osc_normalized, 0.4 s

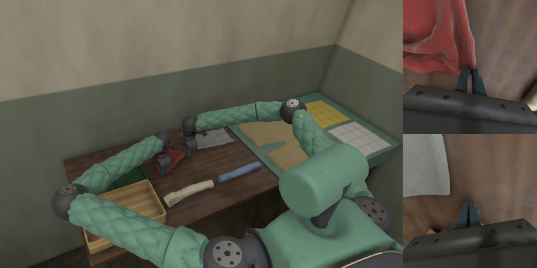R 865 76 16, 1 0 -100, -99 -15 -1, 3. L 777 246 14, 0 0 -100, -99 -15 0, 11. Camera -224 486 1073, 72 -32 -62, -35 -93 7

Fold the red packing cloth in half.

[0.000, 0.000, 0.000, 0.000, 0.000, 0.000, 0.98, -0.029, -0.003, 0.000, 0.002, 0.007, 0.002, 0.90]
